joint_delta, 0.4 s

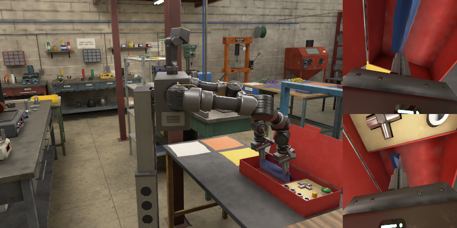R joints 86 11 -123 64 -48 3 39, 653 -148 98, 20 7 -98, -92 -33 -21, 2. L joints 85 -6 -121 65 -61 -4 -85, 589 30 99, 20 7 -98, -92 -33 -21, 2. Torso joints 873. Base. Camera 20 -1470 773, 1 97 -25, 100 -2 -3

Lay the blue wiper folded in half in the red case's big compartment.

R480514498529497480507498 L472497501512507491514498
